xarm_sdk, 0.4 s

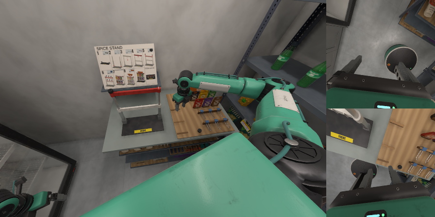R 498 -336 1132, 0 0 -100, 20 -98 0, 47. L 343 438 988, 0 0 -100, 0 -100 0, 110. Base. Head -26 49. Camera 125 -33 1653, 59 -29 -75, -43 -90 0
right.set_servo_cartesian([497.9, -335.7, 1131.6, -179.9, 0.1, 11.6])
right.set_gripper_position(361)
left.set_servo_cartesian([343.3, 438.2, 987.7, -180.0, 0.1, 0.1])
left.set_gripper_position(850)
base.move(0.0, 0.0, 0.0)
head.move(-25.6, 48.7)

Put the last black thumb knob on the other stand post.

right.set_servo_cartesian([454.5, -400.0, 1063.9, -179.9, 0.1, 29.5])
left.set_servo_cartesian([343.4, 438.2, 987.7, -180.0, 0.1, 0.1])
head.move(-25.5, 48.8)
